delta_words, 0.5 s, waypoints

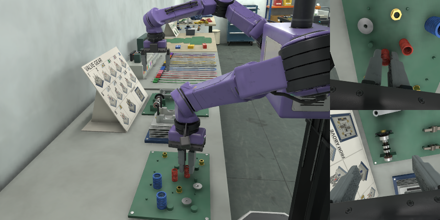R -48 307 1208, 0 100 0, 99 0 -14, 94. L 50 464 665, 0 100 0, -95 0 31, 16. Base. Camera 496, -1 39 92, 100 3 0

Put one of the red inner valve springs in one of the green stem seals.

R right 0 L up 58 away 16 tipaway 0 close 4 B500500500
